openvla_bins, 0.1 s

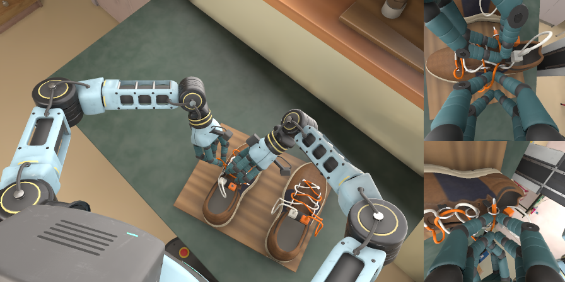R 62 88 914, -68 57 47, -24 44 -87, 2, tips 19 -9 131, 19 9 131, -19 7 131, -19 -7 131. L 11 52 944, 27 75 61, -61 62 -49, 0, tips 19 4 132, 19 -8 133, -19 -6 133, -19 6 133. Base. Camera 1025, -6 -38 -92

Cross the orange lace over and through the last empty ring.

128 128 128 128 128 128 19 128 127 128 128 128 128 128 128 128 128 128 128 128 128 128 128 128 128 0 128 128 128 128 128 128 128 128 128 128 128 128 128 128 128
